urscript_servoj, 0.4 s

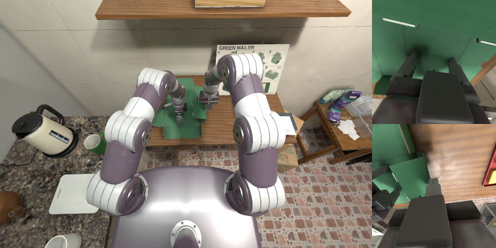R joints -9 46 17 81 -1 37 7, 513 -120 91, 0 -1 -100, 5 -100 1, 0. L joints -19 58 17 74 0 32 -68, 504 39 15, 0 0 -100, -100 -6 0, 80. Torso joints 843. Base. Head 0 60. Camera 5 0 792, 50 0 -87, 0 -100 0
servoj([-0.1553, 0.7959, 0.2901, 1.4160, -0.0118, 0.6420, 0.1195]) # right
rq_move(255) # right
servoj([-0.3231, 1.0085, 0.2900, 1.2889, 0.0044, 0.5538, -1.1890]) # left
rq_move(38) # left
set_torso([0.843])
set_base([0.000, 0.000, 0.0000])
set_head([-0.0008, 1.0482])

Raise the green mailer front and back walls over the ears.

servoj([-0.0372, 0.7406, 0.2833, 1.4441, -0.0065, 0.6809, -0.0225]) # right
rq_move(236) # right
servoj([-0.3211, 1.0293, 0.2931, 1.2771, 0.0043, 0.5432, -1.1918]) # left
set_base([0.000, 0.000, 0.0004])
